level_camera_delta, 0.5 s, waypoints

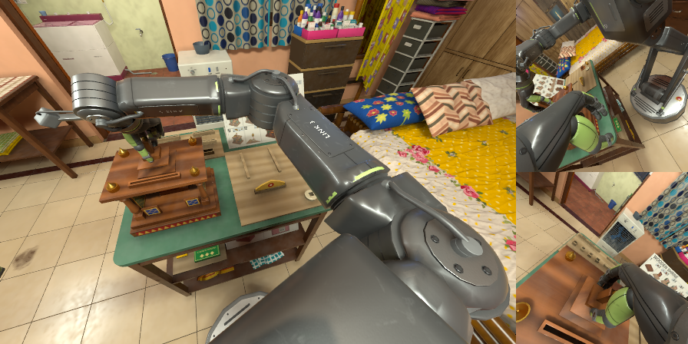R -303 338 383, 1 100 0, -28 1 96, 39, tips 15 18 124, 24 71 126, 6 72 125, -10 43 56, -22 41 51. L -433 312 45, 0 100 -2, -94 0 -35, 33, tips 15 -23 124, 24 -71 125, 6 -71 126, -10 -40 66, -21 -39 60. Base. Head -34 48. Camera 1351, 0 74 67, 100 0 0

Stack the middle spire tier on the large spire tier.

R500491500500500500524t500485499i500518499m500518499r500499502l501499503 L499500500500500500499t501499500i500501500m500500500r500500500l500500499 B500500501 E501500
